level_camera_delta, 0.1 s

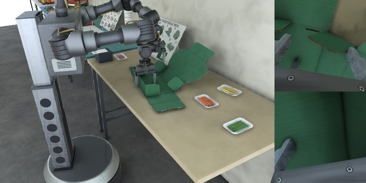R 31 684 1321, 2 100 1, -96 2 -26, 100. L 102 600 1458, 2 100 0, 96 -2 27, 101. Base. Camera 1517, -2 49 87, 100 3 0

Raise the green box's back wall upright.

R501507500499500503501 L477498494500500502489 B500500500
